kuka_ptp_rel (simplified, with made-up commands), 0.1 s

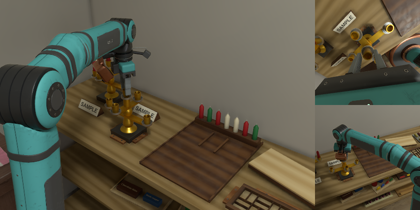R joints -32 4 95 0 80 -127, 604 339 198, 1 0 -100, -36 -93 0, 35. Camera -80 -537 782, 60 62 -51, 71 -70 -2

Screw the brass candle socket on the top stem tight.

PTP_REL {A1 0.00, A2 -0.01, A3 0.04, A4 0.07, A5 -0.03, A6 -11.00}
